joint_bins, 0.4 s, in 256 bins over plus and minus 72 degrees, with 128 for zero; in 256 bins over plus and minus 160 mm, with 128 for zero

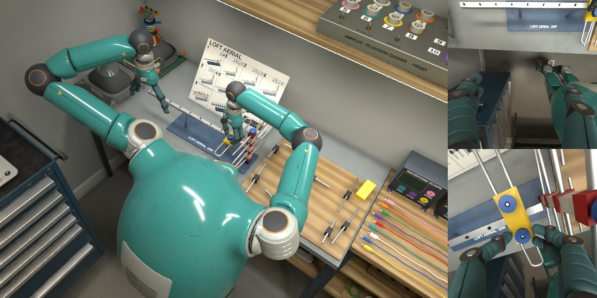R joints 104 11 -72 78 89 -91 -165, 397 147 149, 0 1 -100, -29 -96 -1, 32, tips 0 -25 145, 12 24 146, -12 23 147. L joints 93 130 -51 135 -50 100 -55, 215 377 334, 0 0 -100, 0 -100 0, 126, tips 0 75 145, 12 -74 147, -12 -74 147. Torso joints 466. Base. Camera -361 -315 1186, 52 34 -78, 60 -80 6

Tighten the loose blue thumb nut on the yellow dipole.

128 128 128 128 128 128 128 43 128 133 128 128 124 128 128 123 128 128 128 128 128 128 128 128 255 128 128 128 128 128 128 128 128 128 128 128 128 128
